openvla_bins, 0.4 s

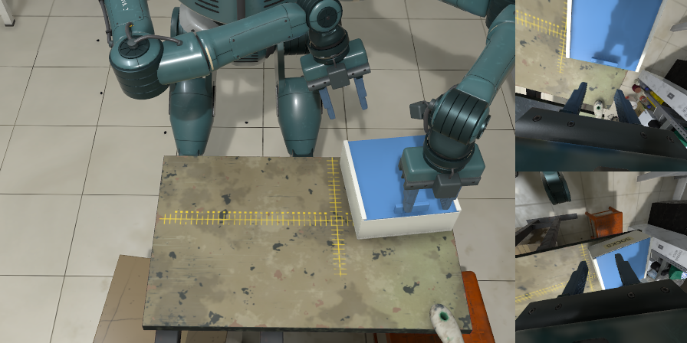R 164 -120 1154, 31 69 65, 95 -28 -16, 50. L 271 49 1004, 1 59 81, 100 -7 4, 50. Base. Camera 994, 0 -59 -81

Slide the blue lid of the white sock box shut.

done
